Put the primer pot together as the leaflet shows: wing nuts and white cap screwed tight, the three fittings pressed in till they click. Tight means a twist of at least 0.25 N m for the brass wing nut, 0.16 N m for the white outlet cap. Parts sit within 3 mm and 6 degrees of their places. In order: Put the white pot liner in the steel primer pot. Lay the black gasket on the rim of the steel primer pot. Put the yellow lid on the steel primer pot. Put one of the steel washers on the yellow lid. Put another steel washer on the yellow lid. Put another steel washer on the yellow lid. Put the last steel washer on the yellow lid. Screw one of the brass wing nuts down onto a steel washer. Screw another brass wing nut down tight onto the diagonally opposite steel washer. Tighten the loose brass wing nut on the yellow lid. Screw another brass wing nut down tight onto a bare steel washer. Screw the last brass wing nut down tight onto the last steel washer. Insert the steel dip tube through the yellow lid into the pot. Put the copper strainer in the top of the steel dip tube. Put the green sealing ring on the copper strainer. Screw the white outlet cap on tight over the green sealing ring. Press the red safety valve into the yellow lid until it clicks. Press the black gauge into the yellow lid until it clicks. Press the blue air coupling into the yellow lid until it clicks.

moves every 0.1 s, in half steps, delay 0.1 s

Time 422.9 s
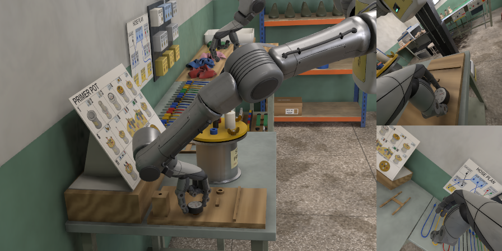C520 R531599711500600500401500515044t514520634i526581635m507581636r489544571e630530750 L495664540503600501414503449024t514477635i516421636m507453580r489457571e534565504

Lt504464487i505535487
Lt503466488m500500497r500500497
Lt503465487i505535487m500500497r500500497
Lt503465488m500500497r500500497
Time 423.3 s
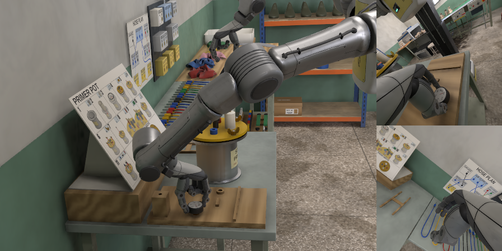C520 R531599711500600500401500515044t514520634i526581635m507581636r489544571e630530750 L495664540503600501414503449021t514475634i517422635m507452576r489457568e534565504

Lt504465487m500500497r500500497
Lt503465488m500500497r500499497
Lt503465487m500500497r500499497
Lt503465487m500500497r500499497
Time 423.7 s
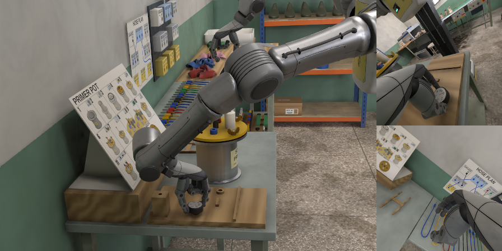C520 R531599711500600500401500515044t514520634i526581635m507581636r489544571e630530750 L495664540503600501414503449021t514475634i516423635m507452572r489456564e534565504

Lt503465487m500500497
L504498500t503465488m500499498r500499498
Lt503465488m500499498
L502498500t503465488r500498499
Lt503465488
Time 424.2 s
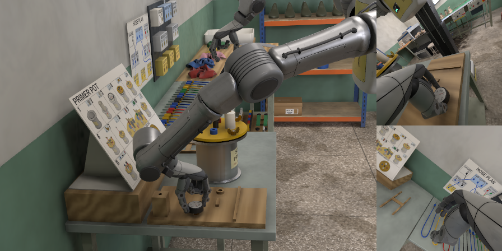C520 R531599711500600500401500515044t514520634i526581635m507581636r489544571e630530750 L496664540503600501414503449021t514475634i516423635m507452568r489455561e534565504

Lt503465488
L502490498t503465488
L502476498t503465488
L504464502t503465488
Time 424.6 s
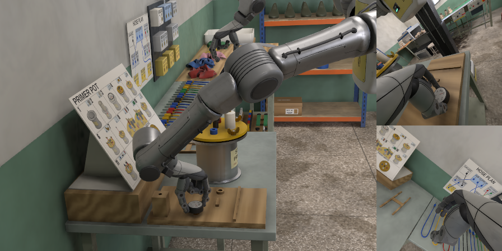C520 R531599711500600500401500515044t514520634i526581635m507581636r489544571e630530750 L495664540503600501414503449021t514475634i516423635m507451568r489453560e534565504

L504460506t503465488e496470502
L503460512t503465488
L503460522t503465488
L506458534t502465488
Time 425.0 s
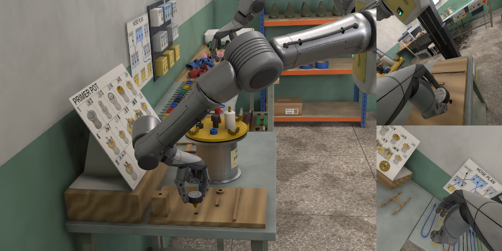C520 R531599711500600500401500515044t514520634i526581635m507581636r489544571e630531750 L496656541503600501414503449021t514475634i516423635m507451568r489453560e534558503

L507450548t502465488
L507440562t502465488
L508434575t502465488
L510432583t502465488i506536487
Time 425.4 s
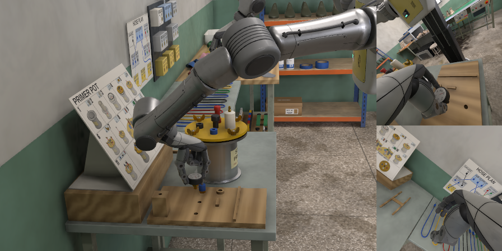C520 R531599711500600500401500515044t514520634i526581635m507581636r489544571e630531750 L496646551502600501414503449021t514475634i516423635m507451567r489453560e533550505

L511432585t502465488
L509434585t502465487
L509434587t502465487e487468549
L510434583500500502500t502465488e489462551
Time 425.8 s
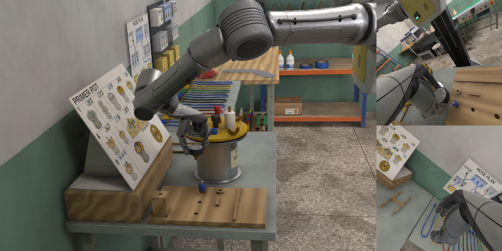C520 R531599711500600500401500515044t514520634i526581635m507581636r489544571e630531750 L498631570502600501414503449021t514475634i515423635m507451567r489453560e530542512

L510436583t502465488
L508444575t502465488
L509456563500500502500t502465488
L507466552t502465488
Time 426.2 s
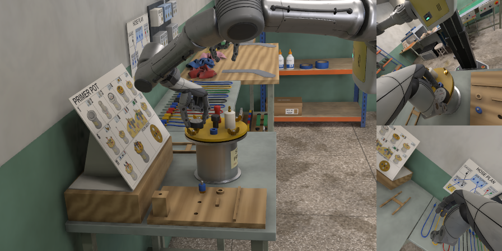C520 R531599711500600500401500515044t514520634i526581635m507581636r489544571e630531750 L499618588502600500414501449021t514475634i516423635m507451567r489453560e529534522

L507474548t502465488
L507482548t502465488
L506488546500500502500t502465488
L508494546t501465488
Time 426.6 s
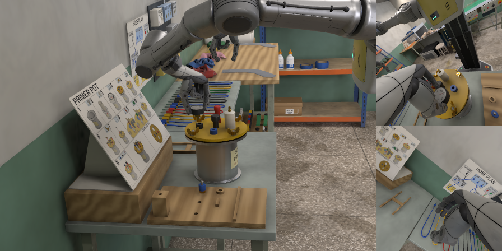C520 R531599711500600500401500515044t514520634i526581635m507581636r489544571e630531750 L500613599501600500414501449021t514475634i516423635m507451567r489453560e528532529

L508500544500500502500t501465488
L508506538t501465488
L506512530t501465488
L505516520t501465488
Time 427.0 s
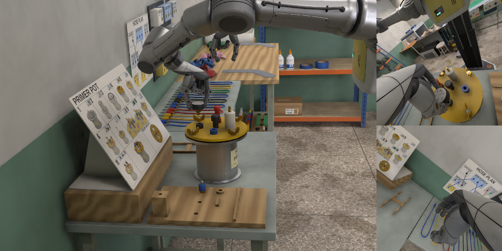C520 R531599711500600500401500515044t514520634i526581635m507581636r489544571e630531750 L501613609500600499414499449022t514475634i516423635m507451567r489453560e527533537

L503520512t501465488
L504516504t501465488
Lt501465488
Lt501465488
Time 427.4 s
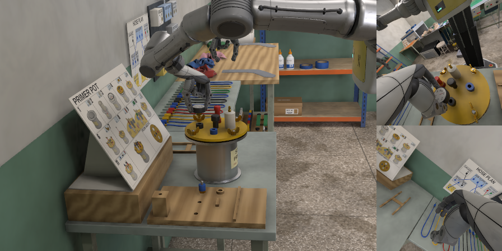C520 R531599711500600500401500515044t514520634i526581635m507581636r489544571e630531750 L502617613500600499414500449022t514475634i516423635m507451567r489453560e526536540

Lt501465488
Lt501465488
Lt501465488
Lt501465488
L502498496t501465488
Lt501465488
L502498496t501465488
Lt501465488
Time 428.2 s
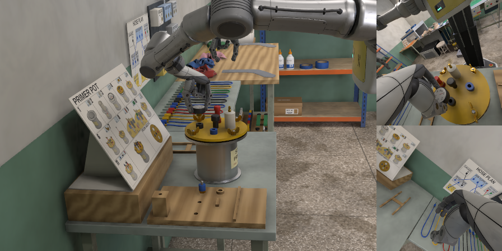C520 R531599711500600500401500515044t514520634i526581635m507581636r489544571e630531750 L502617613500600499414499449022t514475634i516423635m507451567r489453560e526536540

Lt501465488
Lt501465488
L502500494500500498500t500465488
L500504492500500494500t500465488
L500506492502500494500t500465488
L502508492502500494500t500465488
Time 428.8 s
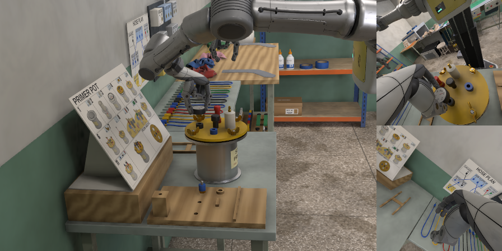C520 R531599711499600500401499515044t514520634i526581635m507581636r489544571e630531750 L501618612502600500414502449022t514475634i516423635m507451567r489453560e526537540

L502508492t500465488
L502508494t500465488
L502508496t500465488
L502508498t500465488
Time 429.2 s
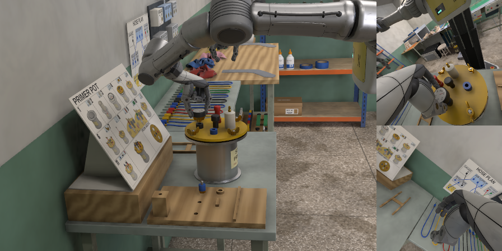C520 R531599711499600500401500515044t514520634i526581635m507581636r489544571e630531750 L502620611504600500414504449022t514475634i516423635m507451567r489453560e526540540

L502508498t500465488
L502508496t500465488
L502508496t500465488
L502508498t500465488e499506512
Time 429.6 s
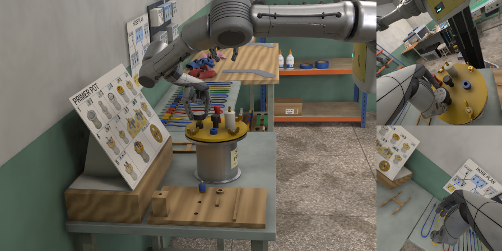C520 R531599711500600500401500515044t514520634i526581635m507581636r489544571e630531750 L502622611504600500414504449022t514475634i516423635m507451567r489453560e526541540

Lt500465488
Lt500465488
Lt500465488
Lt500465488
Lt500465488
L504504498t500465488
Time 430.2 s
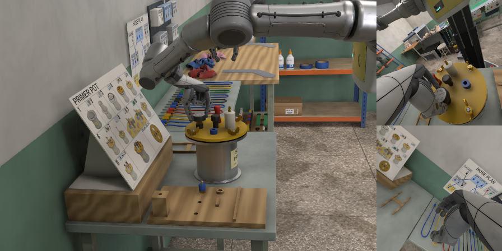C520 R531599711500600500401500515044t514520634i526581635m507581636r489544571e630530750 L501623611504600500414504449022t514475634i516423635m507451567r489453560e526541541

L504510498t500465488
L502514496t500465488
L502518498t499465488
L502518498t499465488
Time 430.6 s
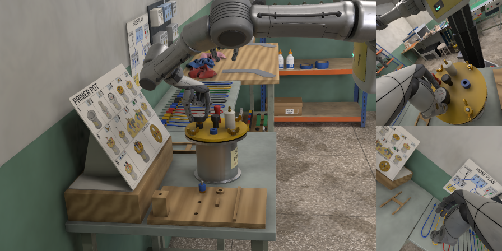C520 R531599711499600500401499515044t514520634i526581635m507581636r489544571e630530750 L502624611504600501414504449022t514475634i516423635m507451567r489453560e526542541

Lt504465487i506535487
L502508498t504465488
L502500498t504465488
L502500498t504465488
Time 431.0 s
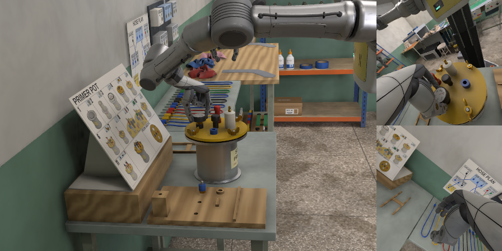C520 R531599711499600500401499515044t514520634i526581635m507581636r489544571e630530750 L502624611504600500414504449022t514475634i516423635m507451567r489453560e526542541

Lt504465488
Lt504465488
L502500498t504465488
L502498498t504464488
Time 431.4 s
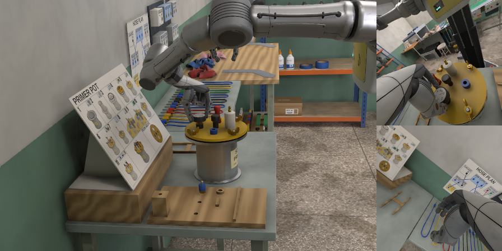C520 R531599711499600500401499515044t514520634i526581635m507581636r489544571e630530750 L502624611504600500414504449022t514475634i516423635m507451567r489453560e526542541

Lt504464488
Lt504464488
Lt504464488
Lt504464488
Lt504464488
Lt504464488
Lt504464488
Lt504466489i505533488
Lt501483496i502517496
Lt500501500i501500500
Li500499500
hold
Lt500500499i499500500
Lt500501500i500499500
Lt499505500i500495500m500500501r500501501
Lt499508500i501491500m500501506r500502505
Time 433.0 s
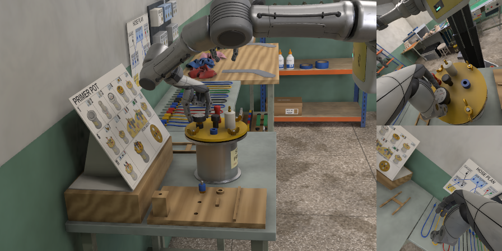C520 R531599711500600500401500515044t514520634i526581635m507581636r489544571e630530750 L502624611504600500414504449026t514478634i516420635m507451567r489453560e526542541

Lt499506500i500494500r500501506
Lt499502500i500498500m500500506r500501506
L502490496i500502500m499500506r500501506
L502476496t500498500i500501500m499501507r500502505
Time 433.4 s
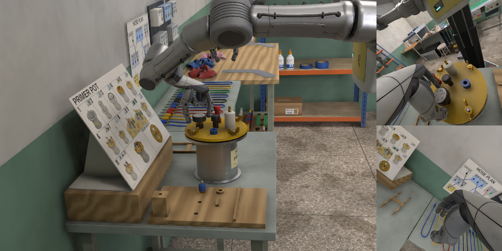C520 R531599711500600500401500515044t514520634i526581635m507581636r489544571e630530750 L502624612504600500414504449036t513485634i516413635m507452574r489455566e526542541

L502464494t501495500i500503500
L499460488t501492500i500506500
L495464480t501491500i500509500
L492474472t500499500i501504500
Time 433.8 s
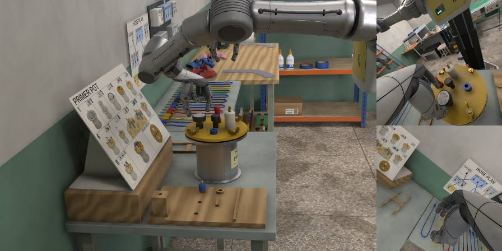C520 R531599711499600500401500515044t514520634i526581635m507581636r489544571e630530750 L501618611504600500414504449029t514480634i516417635m506453580r489457571e526538539

L488484459t501488497i502515497m500500497r500499498
L483490449t500501500i500502500m500499500r500499500
L483496445t500498501i499502501r500500501
L483502445t500494499i500506499m500500501r500501500
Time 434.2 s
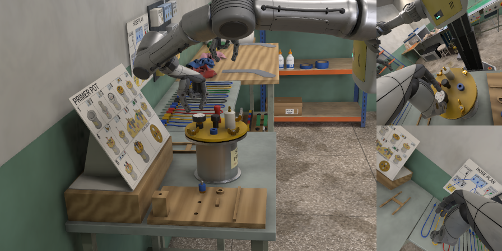C520 R531599711499600500401500515044t514520634i526581635m507581636r489544571e630530750 L498614603504600501414504449014t515471633i518429634m506453579r489456570e527536534

L483510445t501479495i502521494m500500497r500500497
L483516445t500499500i500501500m500500501r500500501
L485524443t499508502i499491502r500500501
L487532439m500500502r500500502
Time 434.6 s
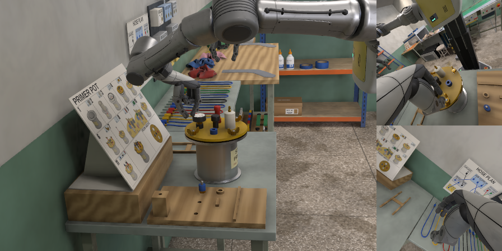C520 R531599711499600500401499515044t514520634i526581635m507581636r489544571e630530750 L494616592504600501414504449000t517460631i518439632m506453578r489456569e527537528

L485542435500500500500i499494501
L484552429e499536486
L486560427
L488566427500500500500
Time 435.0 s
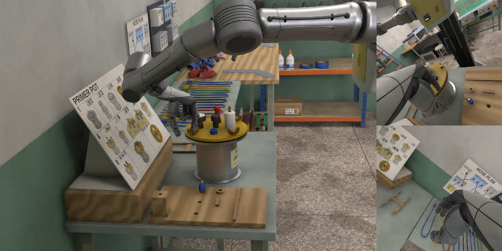C520 R531599711499600500401499515044t514520634i526581635m507581636r489544571e630530750 L490625578505600501414505449017t515473634i517426635m507453580r489457571e528543522

L490568433
L493562444
L500554456
L506544468502500502500
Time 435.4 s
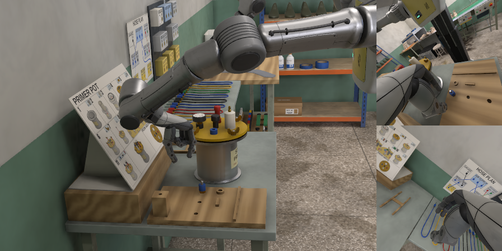C520 R531599711499600500401499515044t514520634i526581635m507581636r489544571e630530750 L488639564505600501414505449018t515473634i517425636m507453580r489457571e528553518

L511536483
L516530493
L520524505
L523518513500500500500
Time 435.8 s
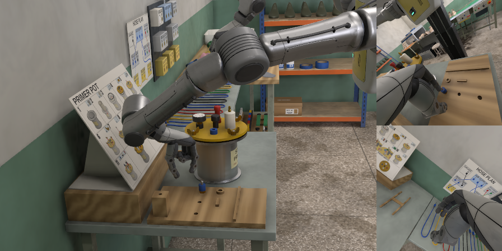C520 R531599711499600500401499515044t514520634i526581635m507581636r489544571e630530750 L489648560505600502414505449018t515473634i517425636m507453580r489457571e529558516

L529514524
L536514534
L536516538
L532518534
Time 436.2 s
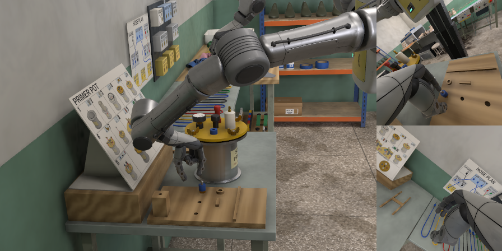C520 R531599711500600500401500515044t514520634i526581635m507581636r489544571e630530750 L495652565505600502414505449018t515473634i517425636m507453580r489457571e529558515

L525522523
L517524513
L510518507502500500500
hold
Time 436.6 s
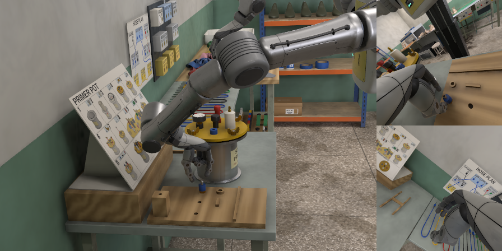C520 R531599711500600500401500515044t514520634i526581635m507581636r489544571e630530750 L500657571505600502414505449018t515473634i517425636m507453580r489457571e529561517

L502500498
hold
hold
L504504496
L506510492
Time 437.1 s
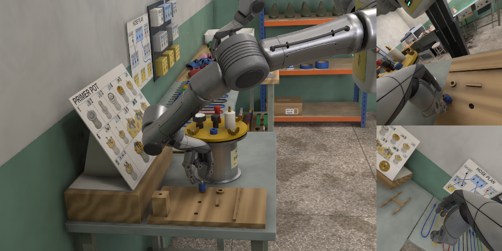C520 R531599711499600500401499515044t514520634i526581635m507581636r489544571e630530750 L500658572505600502414505449018t515473634i517425636m507453580r489457571e529562517

L506518492e500514508
L504524492e499518512
L502522496
L502516498
